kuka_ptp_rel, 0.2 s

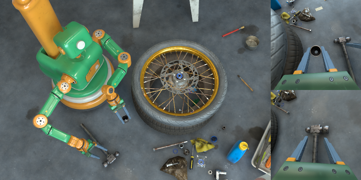R joints 58 94 -88 102 96 -27 -155, 375 -354 76, 53 18 -83, -29 -88 -38, 57. L joints 92 -11 -87 79 58 -81 -108, 422 -133 201, 53 -21 -82, -36 -93 1, 35. Torso joints 13. Camera 836 -517 1822, -26 32 -91, 86 51 -6

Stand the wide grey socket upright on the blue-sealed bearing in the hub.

L: PTP_REL {A1 5.73, A2 1.16, A3 5.45, A4 -1.43, A5 4.75, A6 -5.47, A7 -1.89}
L: GRIP(0.0)
